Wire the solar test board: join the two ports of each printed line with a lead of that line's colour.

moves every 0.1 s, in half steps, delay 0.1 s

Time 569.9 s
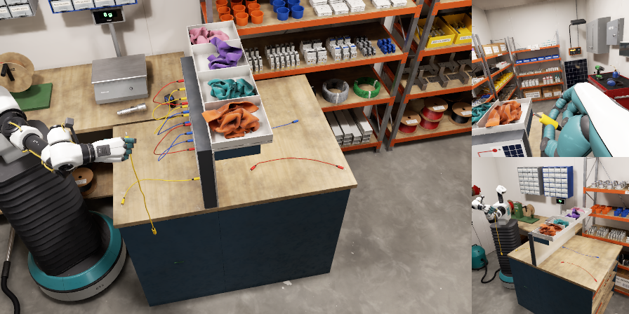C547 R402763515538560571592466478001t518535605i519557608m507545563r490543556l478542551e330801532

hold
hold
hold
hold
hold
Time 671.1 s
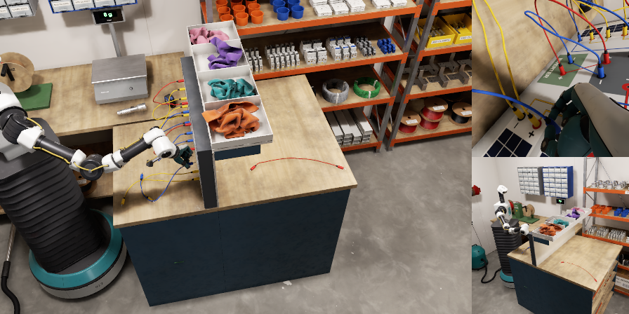C547 R436880591558581487486526596001t516535606i518557609m507545562r490544555l478543550e337851569

hold
hold
hold
R500496500
R504496501499500503500
R507496502
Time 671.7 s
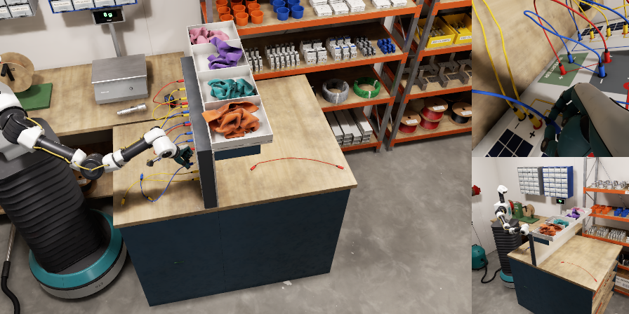C547 R436880591557581486487526596001t516535606i518557609m507545562r490543556l478542551e338851569

R510494503
R505496502
hold
hold
R496492501
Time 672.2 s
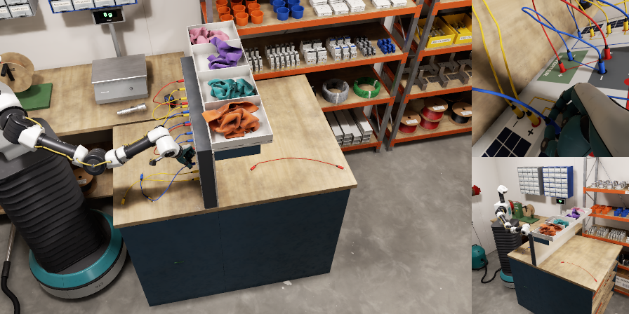C547 R438880591556582486487526596001t517535606i518557609m507545562r490543556l478542551e340848573

R496488501500498500500
R497486503
R499486503t502512493i503487491
R501490502t502515491i503484489m500500501
R503492501t502518490i504482487
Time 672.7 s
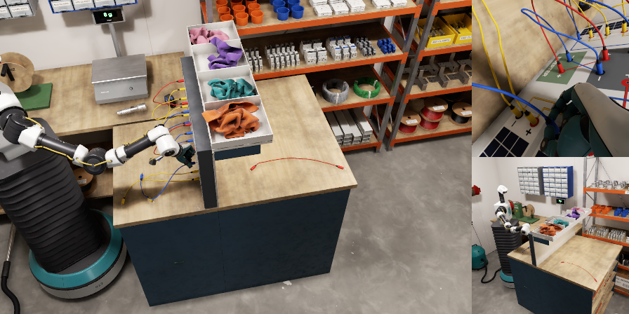C547 R438879591556582486486526596001t517535606i518557609m507545562r490543556l478542551e340847574

R504494501t503520488i505480485
R505494502t503522486i505478482
Rt503524484i505476480
Ri506476480
R501494502
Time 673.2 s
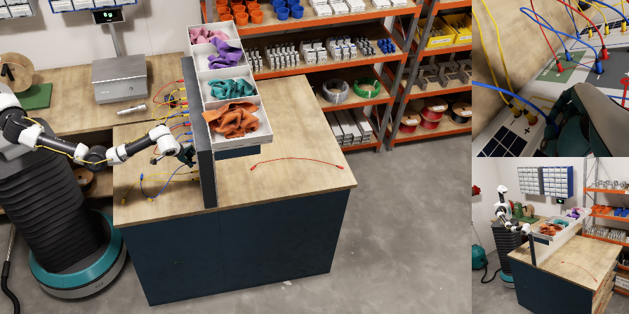C547 R439878592556582486485526595001t517535606i519558609m507545563r490543556l478542551e341846575

hold
Rt503519489i504480486
R500494500t501507497i502492496
R497496499501500497500t500499500i500501500
R495498498502496482500t500496501i499503500
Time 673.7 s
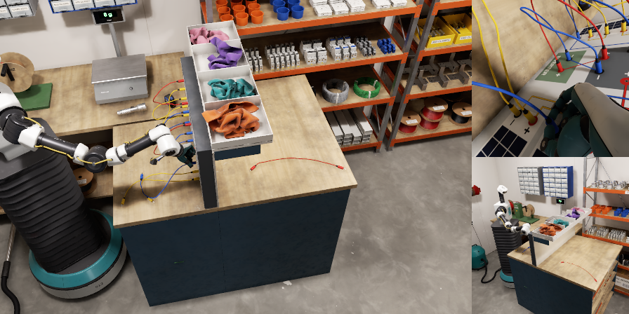C547 R439878591556582486485526595001t517535606i519557609m507545563r490543556l478542551e341846575

R493498498505492468500t500494501i499506500
R489498498506488459500t500493500i499508499m500499505r500498503l501498502
R487498498508486459500t500497500i499505499m500499506r500498506l501498503
R485500501508486457500t500500499i499502499m500500506r500500505l501498506
R488498502506488457500t500502500m500500506r500500503
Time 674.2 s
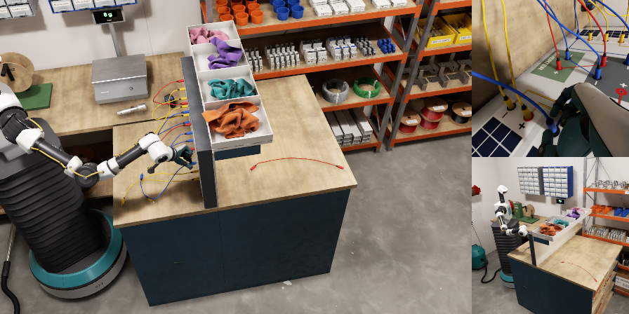C547 R439878591577564495485526595012t517528606i518565608m507544567r490541559l478540553e331855558

R488498502506488459500i500499500m500500505r500500502
R490498502508486459500r500500502l500500502
R489500500508486457500r500500502l500500502
R491500499506488459500m500500501r500500502
R494498500504492475500l500500501
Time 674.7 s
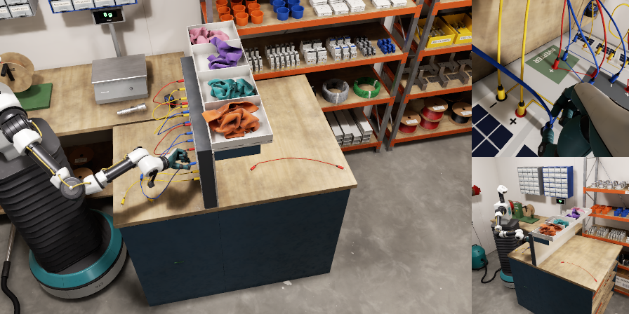C547 R437877592595531508483526595010t517530606i517565608m507544573r490541563l479539558e321854541

Rr500499501
Rr500499501
hold
Rr500500501
Rr500500501
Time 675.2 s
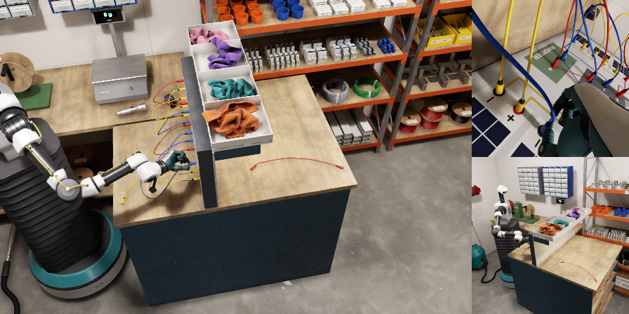C547 R437877592597520512483526595010t517530606i517565608m507544574r490540565l478539559e319853538

Rt501505500i501495500
R498498501
Rt500504500i500495500
Ri501495500
Ri501495500
Rt500497500i501495500
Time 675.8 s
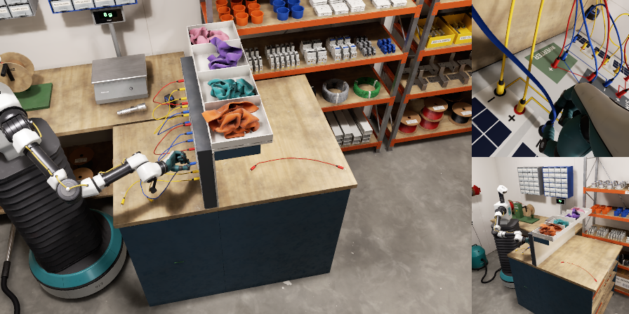C547 R437878592597520512483526595002t518534606i518559608m507544574r490540566l478539559e319853538

Rt500500499i500498499
Rt501506496i501495496m500500498r500500498l501500498
Rt501511494i501491493m500500497r500500497
R498496505t501512494i502489492m500500497l501501497
R502494506t501512494i503487492m500500497r500500497
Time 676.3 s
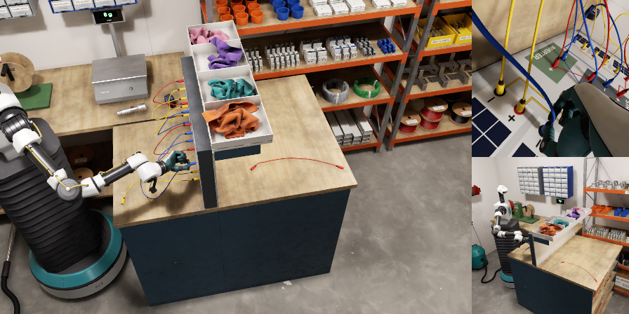C547 R437878592597520512483526595002t518534606i518557608m507544572r490540565l479539558e319853538

R508494505m500500497r500500497l501500498
R515494505m500500497r500500497l500500498
R519494506m500500497r500500497l500500498
R524496506
R530496506i502488494m500500497r500501497l500501498
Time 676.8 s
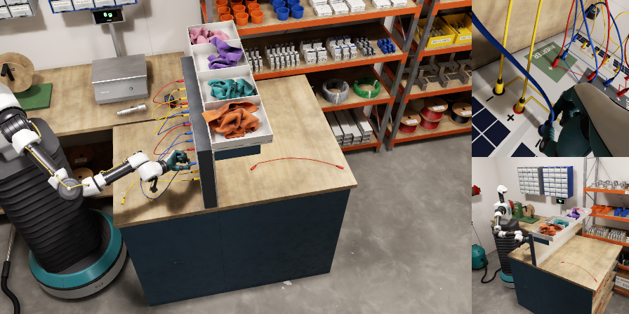C547 R438877592597521512483525595001t518534606i519557607m507544568r490540560l479540554e320855541

R532500505
R532502505t501512494m500500497l500501498
R523502504t503512494m500501498r499501498
hold
hold
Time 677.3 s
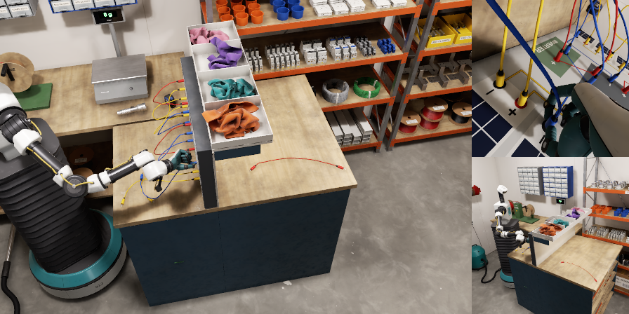C547 R444877593597521512483526595000t515536604i526555607m507544564r490541557l479541552e324856547

R503494508t505511496i495490494m500500499r500502499l500501499
hold
R502494506t503505498i497494496r500501500
R500490500t498500499i503497499m500500501r500499500l500499501
R490488497t496497500i506501500
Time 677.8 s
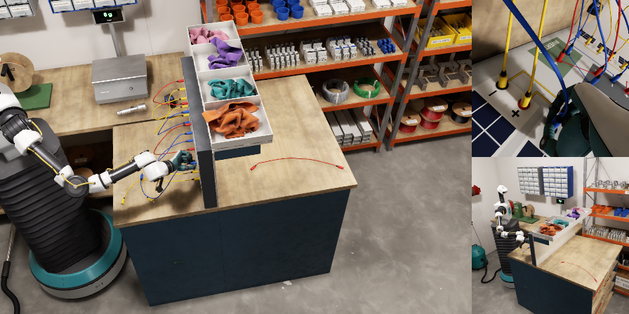C547 R444878593597521512483526595000t519536605i521555608m507545562r490543556l478542551e324857547

R477490496t496495500i505504500r500499500
R465494498t498493501i502510500m500499503r500499502l501500501
R461496497t500495501i497509501m500499507r500497503l501500503
R468496499t501498501i494506501m500498507r500499506l501499503
R482496502t502500500i494502500m500500506l501497504
